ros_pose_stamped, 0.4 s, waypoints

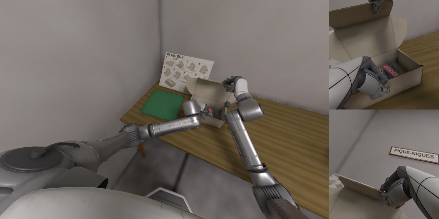R 753 -160 1069, 77 36 -52, 58 -6 81, 0, tips 18 45 133, 25 58 136, 6 60 136, -11 60 134. L 648 -98 866, 6 -38 -92, -99 11 -11, 0, tips 17 -42 134, 25 -55 136, 5 -55 135, -11 -55 132. Base. Head 17 47. Camera 128 22 1440, 65 20 -74, 29 -96 0
right_pose: {position: {x: 0.7534, y: -0.1601, z: 1.0692}, orientation: {x: 0.575, y: 0.657, z: 0.446, w: 0.200}}
right_gripper: {position: 0.0000}
right_thumb: {thumb_x: 0.0177, thumb_y: 0.0449, thumb_z: 0.1330}
right_index: {index_x: 0.0248, index_y: 0.0579, index_z: 0.1360}
right_middle: {middle_x: 0.0056, middle_y: 0.0596, middle_z: 0.1365}
right_ring: {ring_x: -0.0114, ring_y: 0.0600, ring_z: 0.1338}
left_pose: {position: {x: 0.6475, y: -0.0981, z: 0.8663}, orientation: {x: 0.645, y: -0.738, z: 0.166, w: 0.104}}
left_gripper: {position: 0.0000}
left_thumb: {thumb_x: 0.0172, thumb_y: -0.0424, thumb_z: 0.1339}
left_index: {index_x: 0.0248, index_y: -0.0552, index_z: 0.1360}
left_middle: {middle_x: 0.0054, middle_y: -0.0555, middle_z: 0.1347}
left_ring: {ring_x: -0.0113, ring_y: -0.0554, ring_z: 0.1316}
base: {forward: 0.0000, left: 0.0000, turn_left: 0.000}
head: {pan: 0.295, tilt: 0.826}

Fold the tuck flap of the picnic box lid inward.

right_pose: {position: {x: 0.7553, y: -0.1595, z: 1.0452}, orientation: {x: 0.542, y: 0.641, z: 0.481, w: 0.253}}
right_thumb: {thumb_x: 0.0215, thumb_y: 0.0779, thumb_z: 0.1154}
right_index: {index_x: 0.0207, index_y: 0.0361, index_z: 0.1257}
right_middle: {middle_x: 0.0054, middle_y: 0.0454, middle_z: 0.1296}
right_ring: {ring_x: -0.0107, ring_y: 0.0495, ring_z: 0.1287}
left_pose: {position: {x: 0.6484, y: -0.0981, z: 0.8663}, orientation: {x: 0.643, y: -0.740, z: 0.166, w: 0.106}}
left_gripper: {position: 0.0001}
left_thumb: {thumb_x: 0.0220, thumb_y: -0.0774, thumb_z: 0.1148}
left_index: {index_x: 0.0196, index_y: -0.0338, index_z: 0.1258}
left_middle: {middle_x: 0.0056, middle_y: -0.0452, middle_z: 0.1291}
left_ring: {ring_x: -0.0111, ring_y: -0.0497, ring_z: 0.1291}
base: {forward: -0.0002, left: -0.0001, turn_left: 0.001}
head: {pan: 0.294, tilt: 0.826}
